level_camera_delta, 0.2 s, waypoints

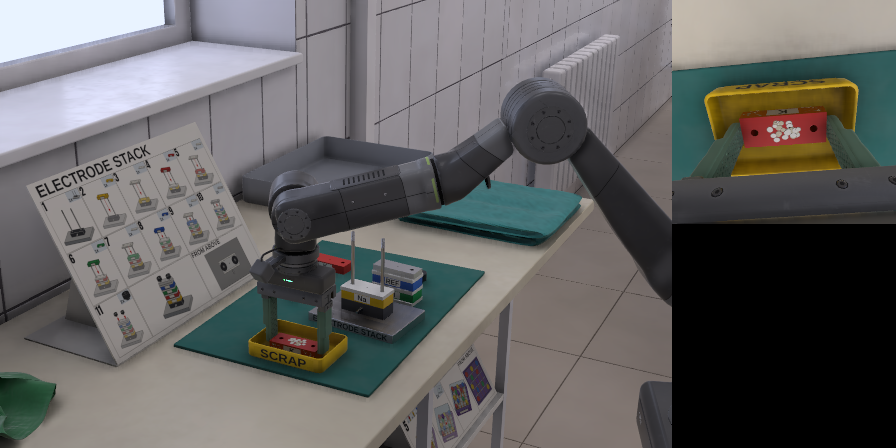R -58 707 1372, 0 100 0, -89 0 46, 79. Camera 739, 0 35 94, 100 0 0

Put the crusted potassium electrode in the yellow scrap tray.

R500500500500500500515
